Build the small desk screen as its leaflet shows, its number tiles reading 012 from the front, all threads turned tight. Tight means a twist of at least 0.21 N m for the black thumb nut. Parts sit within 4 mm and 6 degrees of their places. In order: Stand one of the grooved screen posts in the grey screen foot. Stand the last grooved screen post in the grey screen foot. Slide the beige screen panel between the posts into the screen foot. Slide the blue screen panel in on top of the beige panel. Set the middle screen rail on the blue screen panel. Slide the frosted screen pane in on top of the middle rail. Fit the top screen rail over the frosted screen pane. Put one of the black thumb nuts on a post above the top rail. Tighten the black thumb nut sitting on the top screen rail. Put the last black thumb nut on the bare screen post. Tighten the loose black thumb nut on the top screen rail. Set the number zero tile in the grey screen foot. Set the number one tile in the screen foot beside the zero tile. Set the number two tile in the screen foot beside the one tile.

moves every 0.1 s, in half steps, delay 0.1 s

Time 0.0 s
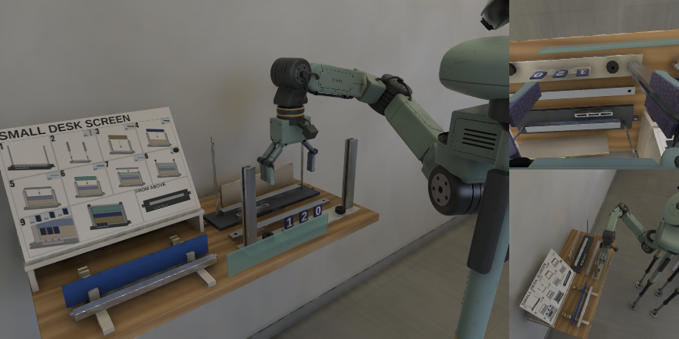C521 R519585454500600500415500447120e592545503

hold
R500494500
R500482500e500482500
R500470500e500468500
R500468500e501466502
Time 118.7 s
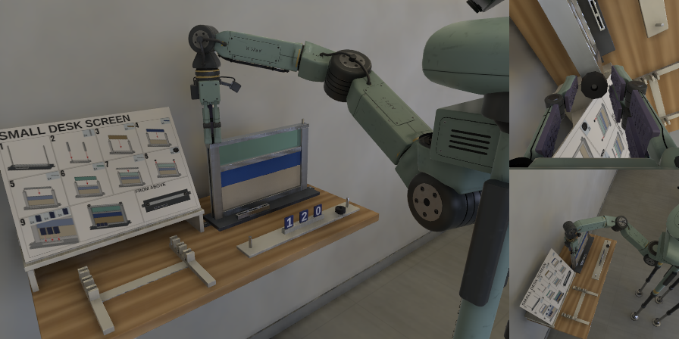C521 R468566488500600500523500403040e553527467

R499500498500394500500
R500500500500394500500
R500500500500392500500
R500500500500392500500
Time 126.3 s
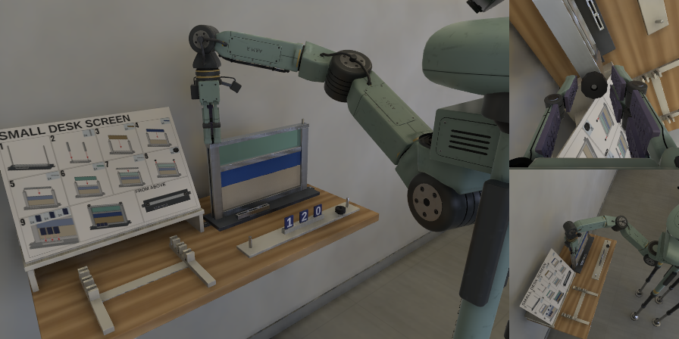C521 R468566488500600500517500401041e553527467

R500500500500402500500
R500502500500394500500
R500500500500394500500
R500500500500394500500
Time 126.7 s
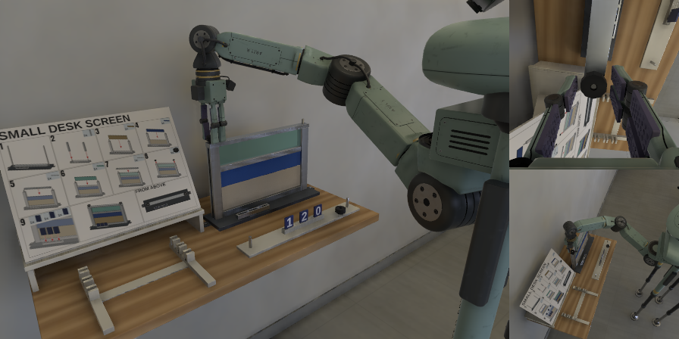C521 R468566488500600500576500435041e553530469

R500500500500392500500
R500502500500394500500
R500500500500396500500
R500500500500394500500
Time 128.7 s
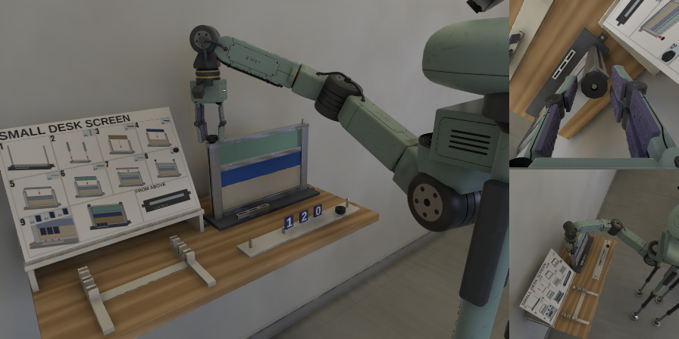C521 R468566488500600500402500521041e550541473

hold
R500500500500500500460
hold
hold
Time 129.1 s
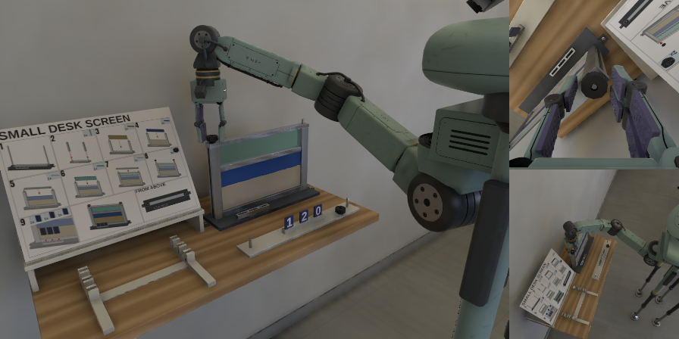C521 R468566488500600500401500517040e550541473

hold
hold
hold
R500500500500504500500
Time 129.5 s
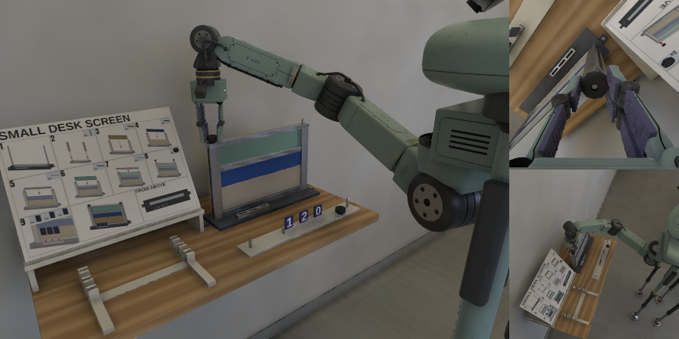C521 R468566488500600500401500517030e550541473

R500500500500534500500
R500500500500570500500
R500500500500594500500
R500500500500600500500
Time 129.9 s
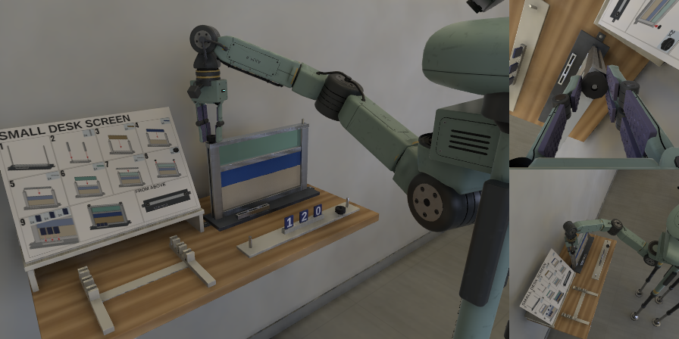C521 R468566488500600500412500548029e550540473

R500500500500602500500
R501500502500602500500
R501500502500600500500
R501500502500600500500
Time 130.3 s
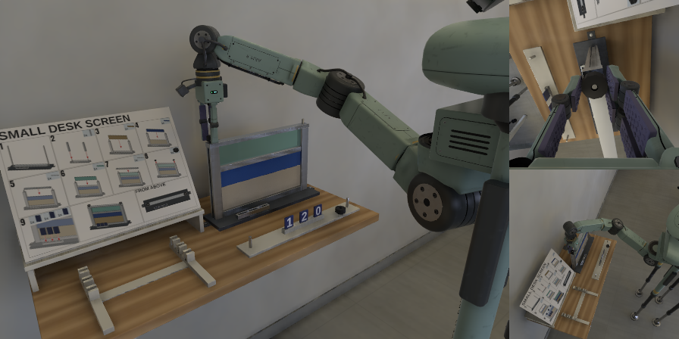C521 R468566488500600500466500594029e551538472

R500500500498600501500
R500500500498600501500
R502500499500602500500
R503500501498602501500
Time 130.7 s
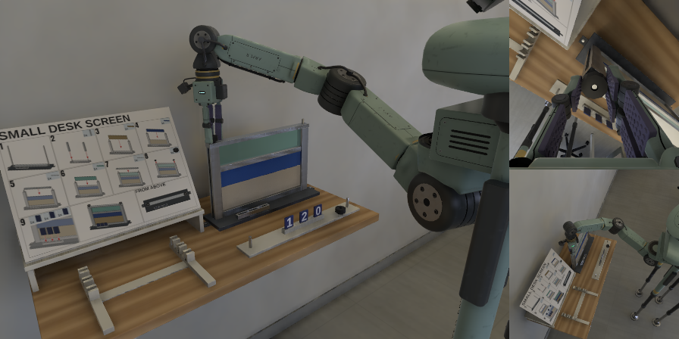C521 R468566488500600500536500593029e551536472

R502500499498602501500
R502500499498598501500
R502500499498586501500
R502500499498572501500
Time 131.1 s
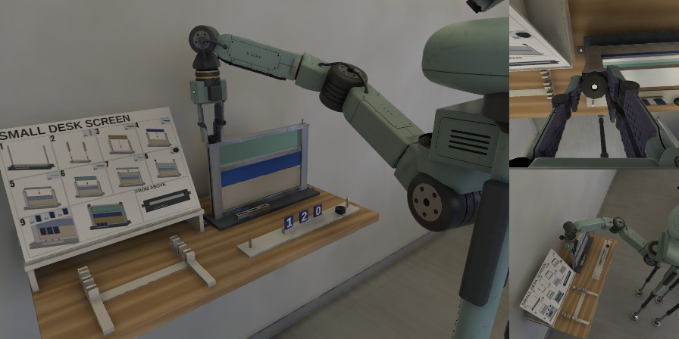C521 R468566488500600501589500547029e552534471

R502500499498560501500e503500501
R502500499498558501500
R502500499500540500500
R502500499500518500500
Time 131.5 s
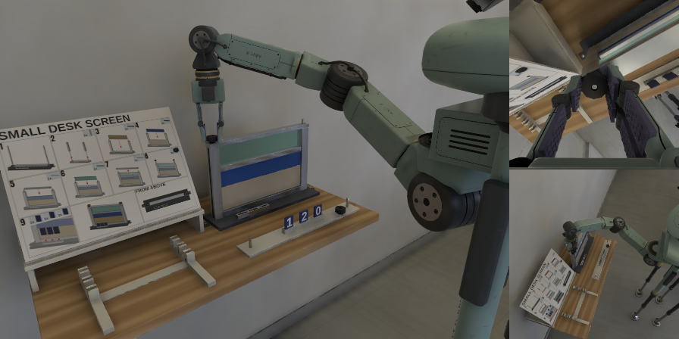C521 R468566488500600500600500506029e552533470

hold
hold
R502500499500502500518
hold
hold
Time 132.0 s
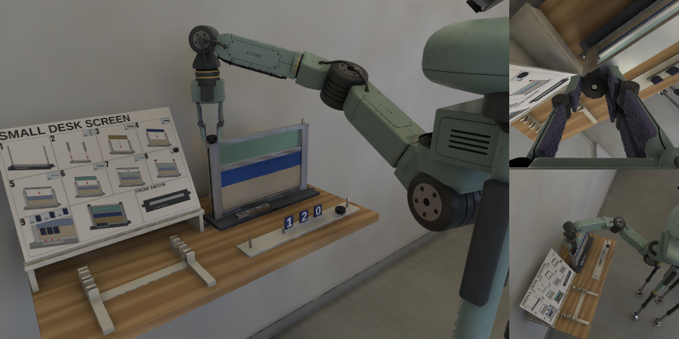C521 R468566488500600501600500503029e552533470

hold
hold
hold
hold
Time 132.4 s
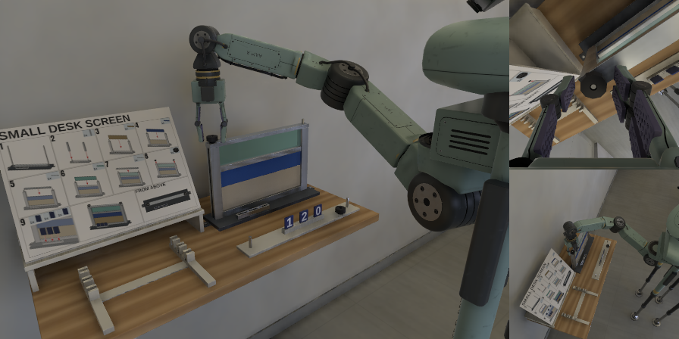C521 R468566488500600500600500502047e552533470

hold
R500492500
R500484500
R506472498500494500500
R511466496500486500506
R527466493500470500500
